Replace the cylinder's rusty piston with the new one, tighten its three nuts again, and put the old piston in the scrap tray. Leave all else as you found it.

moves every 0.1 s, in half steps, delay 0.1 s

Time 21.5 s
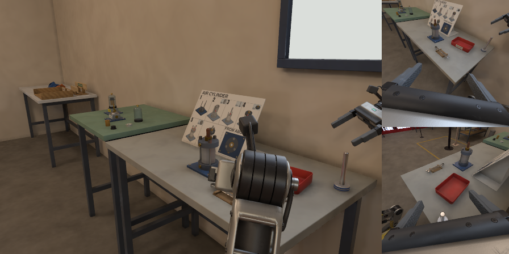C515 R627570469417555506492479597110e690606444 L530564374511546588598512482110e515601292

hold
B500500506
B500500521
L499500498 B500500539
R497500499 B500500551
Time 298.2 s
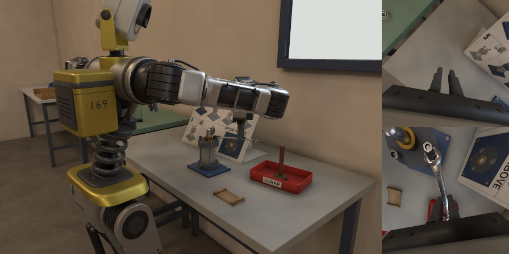C515 R551588511500600500537500593012e559537439 L457573591517591537591500458016e376519564

R478500466499532503500
R477500469499532503500
R477500474499530503500
R477500483498524501500
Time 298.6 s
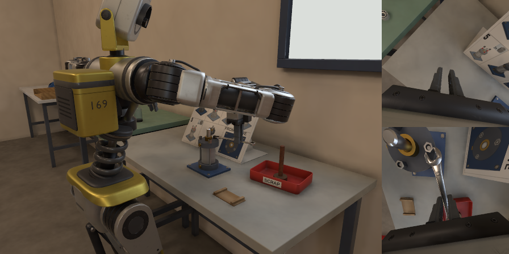C515 R548588504501600500562499579013e560538433 L457573591517591537591500458016e376519564

R479500491498516501500
R484500499499508503500
R487500505499504503500
R487500505500504500500
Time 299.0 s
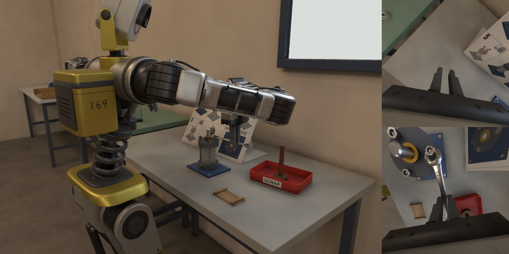C515 R544588502500600500573500568013e560539432 L457573591517591537591500458016e376519564

R489500501500506500500
R494500501500506500500
hold
hold
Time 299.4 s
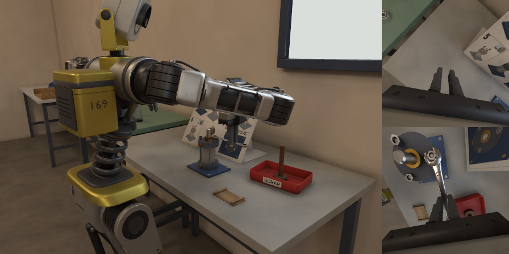C515 R542588503500600500576500565012e560539433 L457573591517591537591500458016e376519564

R498498501
R497498499501502502500
R489498492501516502500
R476498485500532500500
R465498480500546500500
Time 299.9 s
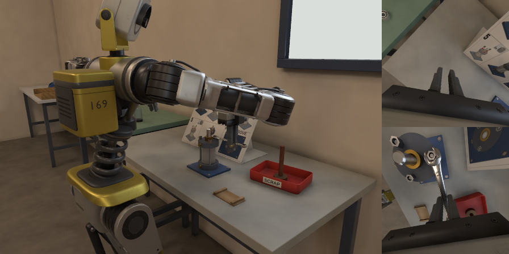C515 R542588502500600499577500563012e560540433 L457573591517591537591500458016e376519564

R455500479501556502500
R448500482501562502500
R446500488499560503500
R453500493499548503500
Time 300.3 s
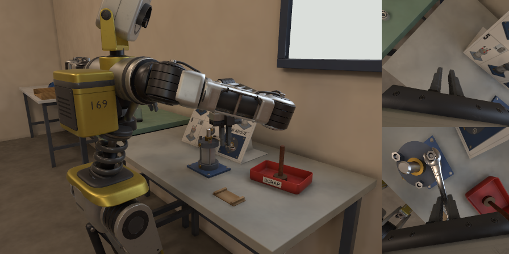C515 R533588498501600500597499526012e559542431 L457573591517591537591500458016e376519564

R465500498499532503500
R478500500499516503500
hold
R489500501
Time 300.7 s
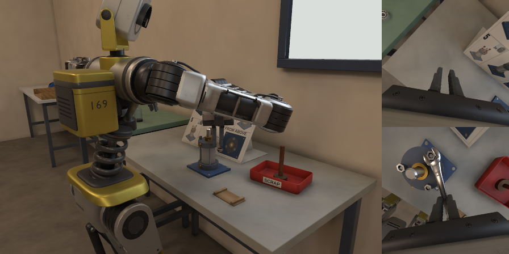C515 R528588497501600500600499501012e558544433 L457573591517591537591500458016e376519564

hold
hold
R496500500501496502500
R500500500501494502500
R504500500501492502500
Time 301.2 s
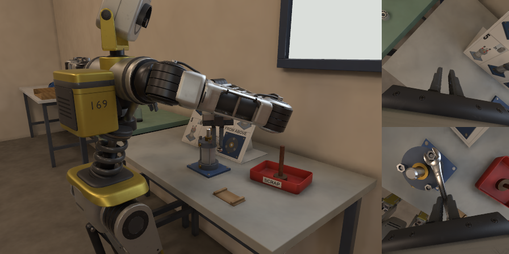C515 R527588497501600500600499501012e558544433 L457573591517591537591500458016e376519564

R507500501501490502500
hold
R503498501
hold
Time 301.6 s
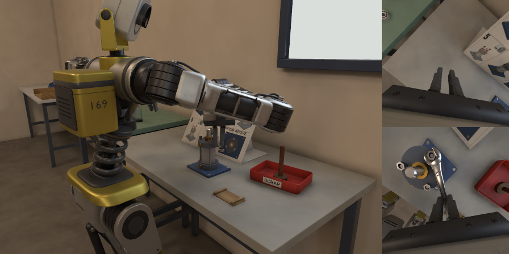C515 R528588497500600500600500506012e559544432 L457573591517591537591500458016e376519564

hold
R500500500500500500500
R502500499
R503500496
R503500494
R504500491
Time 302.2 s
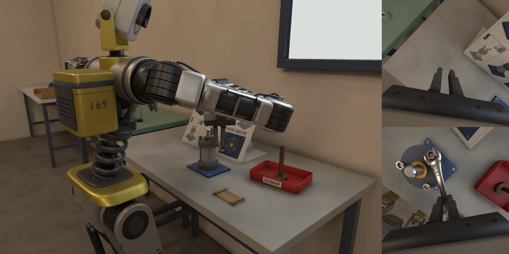C515 R529588496500600500600500507012e559544432 L457573591517591537591500458016e376519564

R503500489
R503500489
R503500489
R503500492
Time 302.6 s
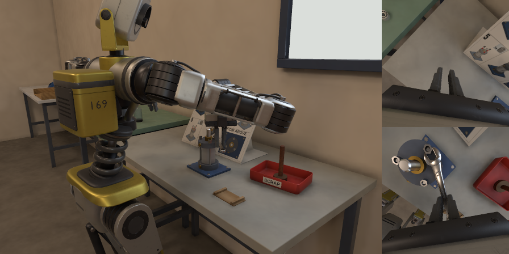C515 R530588494500600500600500506012e559544429 L457573591517591537591500458016e376519564

hold
hold
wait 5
R502500495
R503500492
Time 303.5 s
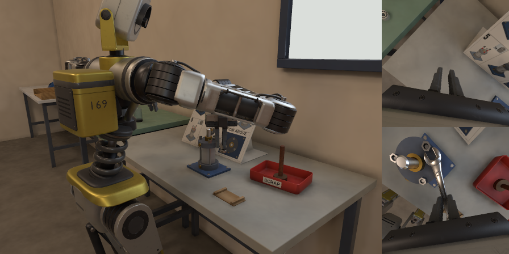C515 R530588493500600500600500506012e559544428 L457573591517591537591500458016e376519564

R504500491
R505500493499498498500
R511500499499492498500
R521500505500482500500
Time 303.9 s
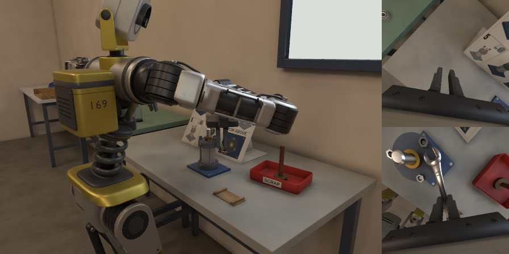C515 R531588491500600500600500507012e560543426 L457573591517591537591500458016e376519564

R533500512500468500500
R543498518500454500500
R546498523500450500500
R542498523500452500500
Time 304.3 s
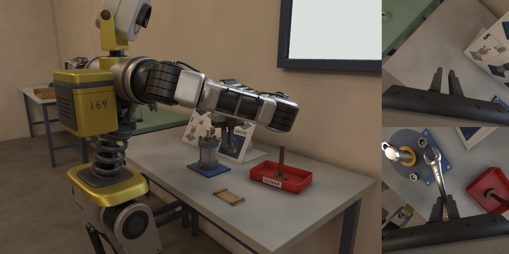C515 R537588494500600499596500529012e560542426 L457573591517591537591500458016e376519564

R527500517502464499500
R515500510502478499500
R507500505500490500500
hold
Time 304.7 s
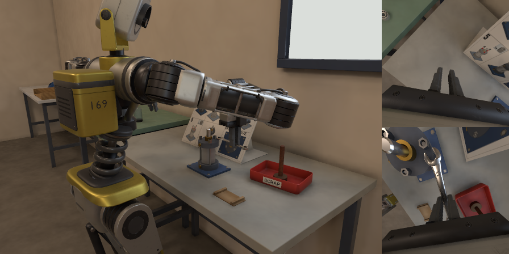C515 R544588498500600500584500554012e561540428 L457573591517591537591500458016e376519564

hold
hold
R495498498
R490498498
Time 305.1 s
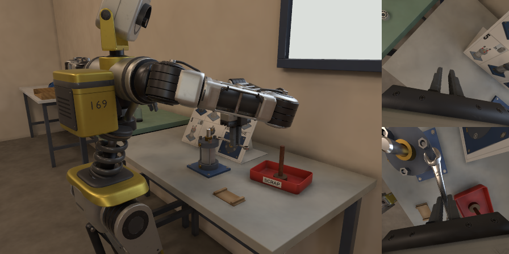C515 R544588498500600500584500555012e561540428 L457573591517591537591500458016e376519564

R491498505
R497500511500498500500
R508500520500486500500
R517500527500470500500
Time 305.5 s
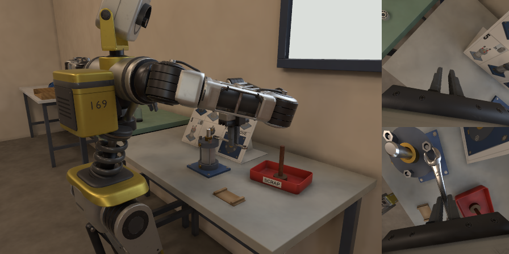C515 R543588499500600500583500555012e560540429 L457573591517591537591500458016e376519564

R521498532502464499500
R521498532502464499500
R518498534503466501500
R512500532503468501500
